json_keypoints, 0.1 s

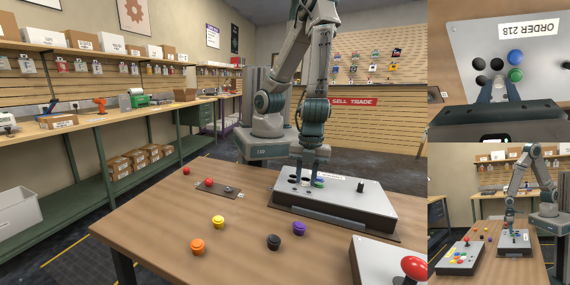R 414 -3 79, 0 1 -100, 56 83 1, 30. Base. Camera 929 -352 391, -95 10 -31, 11 99 -2
{"arm": {"points": [413.4, -4.1, 198.6, 399.8, -23.9, 78.4, 428.0, 17.5, 78.9]}, "base": [0.0, 0.0, 0.000]}

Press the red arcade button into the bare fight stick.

{"arm": {"points": [413.5, -3.8, 201.6, 397.6, -27.2, 81.4, 430.3, 20.9, 81.8]}, "base": [-0.1, 0.0, 0.000]}
